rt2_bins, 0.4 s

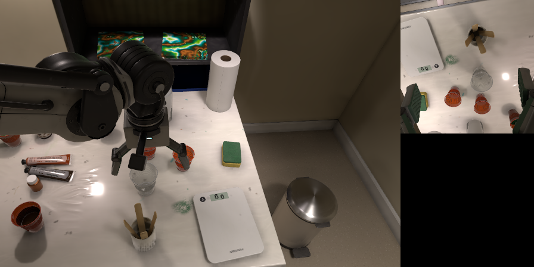R 328 -455 322, -1 -1 -100, -2 100 -1, 126. Camera -32 -475 837, 65 -14 -74, -13 -99 7

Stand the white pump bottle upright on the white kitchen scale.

0 172 138 120 116 148 168 0
